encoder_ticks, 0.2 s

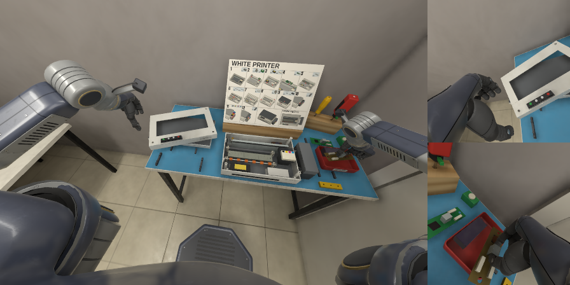R joints 61 93 -112 77 59 -73 103, 521 -501 904, 1 0 -100, 25 -97 0, 7, tips 17 30 124, 17 60 126, 6 45 63, -10 43 56, -22 42 51. L joints 81 91 -71 119 68 -84 59, 442 335 1072, 4 -4 -100, -92 -38 -2, 68, tips 15 -5 124, 21 -88 126, 3 -88 126, -12 -88 122, -27 -90 109. Torso joints 579. Base. Camera 107 11 1432, 59 9 -80, 15 -99 0
2745,3105,771,2927,2721,1222,3220,7,17,30,124,17,60,126,6,45,63,-10,43,56,-22,42,51,2973,3078,1238,3397,2820,1092,2720,68,15,-5,124,21,-88,126,3,-88,126,-12,-88,122,-27,-90,109,579,0,0,2048

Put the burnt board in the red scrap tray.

2716,3082,760,2843,2744,1184,3278,0,18,44,120,18,45,121,6,45,63,-11,43,56,-22,42,51,2972,3084,1246,3394,2828,1087,2719,68,15,-5,124,21,-88,126,4,-88,126,-12,-89,122,-28,-91,109,575,0,0,2048
